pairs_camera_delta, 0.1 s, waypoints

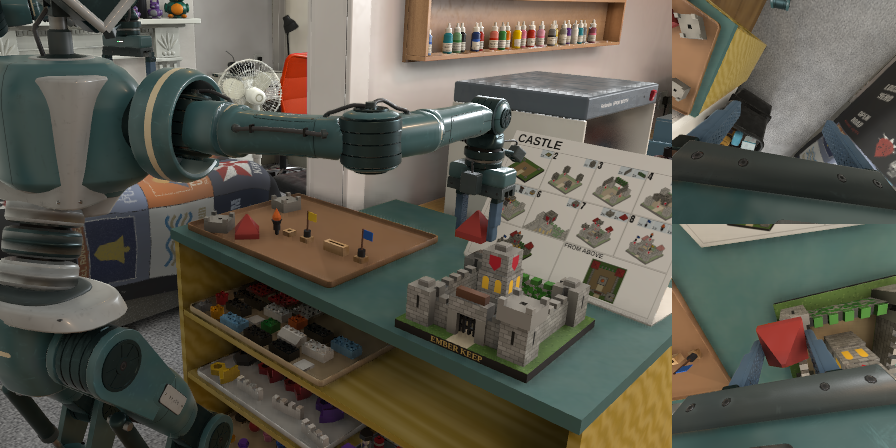R 254 10 1185, -3 94 34, 73 25 -63, 54. L -498 -334 1582, -2 94 33, -93 -14 35, 110. Base. Camera 1322, 2 -94 -33

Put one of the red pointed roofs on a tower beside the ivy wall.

R: position x=+11 y=+18 z=-8 rotation rx=-0.2 ry=+0.0 rz=-0.2 grip=-7 | L: position x=+0 y=+0 z=+0 | base forward=+1 left=+0 turn_left=+0.0
